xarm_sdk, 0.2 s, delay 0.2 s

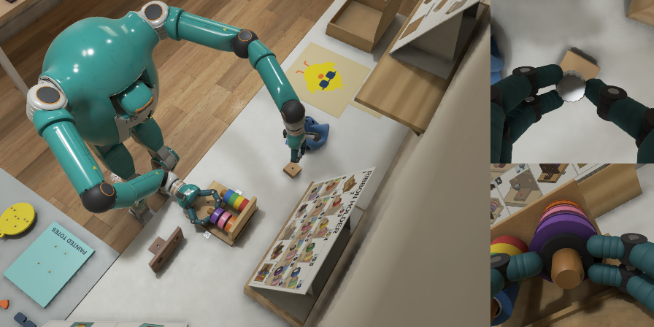R 577 -114 66, 100 1 -4, -1 -90 -43, 32, tips 0 -30 130, 12 18 131, -12 19 131. L 679 233 111, 19 8 -98, 33 -94 -1, 15, tips 0 18 145, 12 -16 145, -12 -14 145. Base. Camera 959 -486 1298, -30 42 -86, 80 61 2
right.set_servo_cartesian([577.4, -114.0, 66.0, -94.7, -64.7, -85.4])
right.set_gripper_position(213)
right.move_thumb(0.0, -30.0, 129.7)
right.move_index(11.5, 18.4, 131.2)
right.move_middle(-11.5, 19.1, 131.1)
left.set_servo_cartesian([679.3, 233.5, 111.2, -179.4, -11.9, 19.4])
left.set_gripper_position(102)
left.move_thumb(0.0, 17.6, 145.0)
left.move_index(11.5, -15.5, 145.5)
left.move_middle(-11.5, -13.8, 145.4)
base.move(0.0, 0.0, 0.0)

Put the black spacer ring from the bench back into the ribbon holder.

right.set_servo_cartesian([577.0, -114.3, 65.9, -94.7, -64.7, -85.5])
right.set_gripper_position(278)
right.move_thumb(0.0, -35.2, 129.6)
right.move_index(11.5, 24.6, 131.4)
right.move_middle(-11.5, 25.3, 131.3)
left.set_servo_cartesian([679.1, 233.3, 111.5, -179.4, -11.9, 19.4])
left.set_gripper_position(4)
left.move_thumb(0.0, 4.6, 139.4)
left.move_index(11.5, -3.9, 140.8)
left.move_middle(-11.5, -5.7, 142.3)
base.move(0.2, -0.1, 0.0)
